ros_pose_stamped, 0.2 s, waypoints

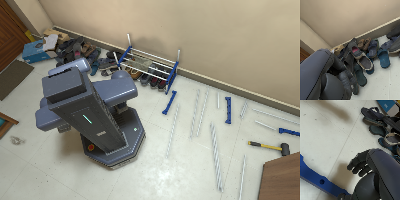R 463 29 109, 0 0 -100, 76 65 -1, 52, tips 15 13 124, 21 81 125, 4 80 125, -13 81 121, -28 83 109. L 539 201 373, 33 -10 -94, -90 28 -34, 0, tips 21 -44 80, 17 -47 124, 7 -43 74, -10 -40 66, -22 -38 60. Base. Camera -572 -179 1586, 46 -14 -88, -38 -92 -5
right_pose: {position: {x: 0.4634, y: 0.0286, z: 0.1086}, orientation: {x: -0.421, y: -0.907, z: 0.002, w: 0.002}}
right_gripper: {position: 0.0522}
right_thumb: {thumb_x: 0.0154, thumb_y: 0.0132, thumb_z: 0.1244}
right_index: {index_x: 0.0211, index_y: 0.0805, index_z: 0.1251}
right_middle: {middle_x: 0.0037, middle_y: 0.0802, middle_z: 0.1250}
right_ring: {ring_x: -0.0128, ring_y: 0.0807, ring_z: 0.1214}
right_little: {little_x: -0.0278, little_y: 0.0829, little_z: 0.1090}
left_pose: {position: {x: 0.5390, y: 0.2008, z: 0.3732}, orientation: {x: -0.585, y: 0.792, z: -0.139, w: 0.105}}
left_gripper: {position: 0.0000}
left_thumb: {thumb_x: 0.0211, thumb_y: -0.0438, thumb_z: 0.0803}
left_index: {index_x: 0.0174, index_y: -0.0475, index_z: 0.1241}
left_middle: {middle_x: 0.0066, middle_y: -0.0433, middle_z: 0.0743}
left_ring: {ring_x: -0.0102, ring_y: -0.0401, ring_z: 0.0664}
left_little: {little_x: -0.0225, little_y: -0.0385, little_z: 0.0600}
base: {forward: 0.0000, left: 0.0000, turn_left: 0.000}

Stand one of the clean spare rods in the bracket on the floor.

right_pose: {position: {x: 0.4635, y: 0.0287, z: 0.1085}, orientation: {x: -0.421, y: -0.907, z: 0.002, w: 0.001}}
right_gripper: {position: 0.0581}
right_thumb: {thumb_x: 0.0154, thumb_y: -0.0018, thumb_z: 0.1254}
right_index: {index_x: 0.0181, index_y: 0.0965, index_z: 0.1261}
right_middle: {middle_x: 0.0047, middle_y: 0.0512, middle_z: 0.1040}
right_ring: {ring_x: -0.0118, ring_y: 0.0547, ring_z: 0.1094}
right_little: {little_x: -0.0248, little_y: 0.0659, little_z: 0.1070}
left_pose: {position: {x: 0.5388, y: 0.2006, z: 0.3732}, orientation: {x: -0.585, y: 0.792, z: -0.139, w: 0.105}}
left_thumb: {thumb_x: 0.0219, thumb_y: -0.0440, thumb_z: 0.0805}
left_index: {index_x: 0.0168, index_y: -0.0470, index_z: 0.1246}
left_middle: {middle_x: 0.0066, middle_y: -0.0430, middle_z: 0.0745}
left_ring: {ring_x: -0.0103, ring_y: -0.0395, ring_z: 0.0672}
left_little: {little_x: -0.0229, little_y: -0.0386, little_z: 0.0617}
base: {forward: -0.0002, left: 0.0000, turn_left: 0.000}
